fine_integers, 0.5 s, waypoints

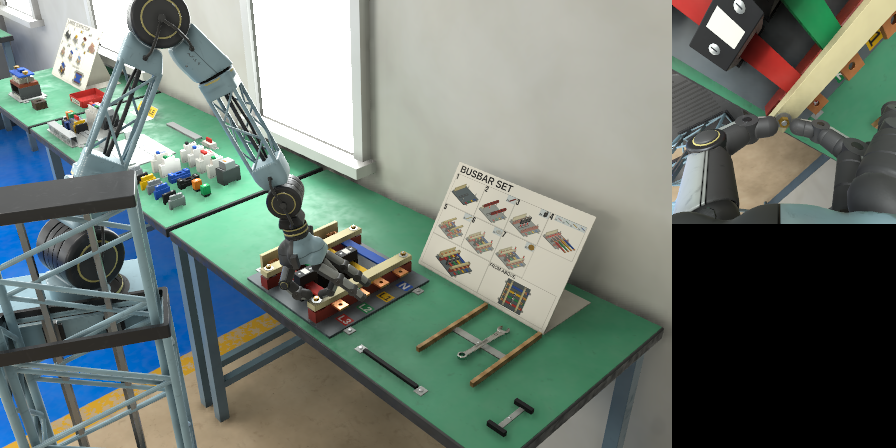R 101 -497 73, -10 -18 -98, -42 -88 21, 13, tips 0 -19 158, 30 123 158, 0 17 160, -30 123 158. Base. Camera -1273 -256 1066, 85 -18 -49, -23 -97 -4
10062,-49746,7269,28657,-6536,-855,1338,0,-1937,15797,3034,12329,15804,0,1730,16006,-3034,12300,15802,0,0,0

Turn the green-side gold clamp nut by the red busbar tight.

10062,-49746,7269,29269,1634,206,1391,0,-1957,15728,3034,12464,15736,0,1772,16092,-3034,12386,15729,-2,-2,-1
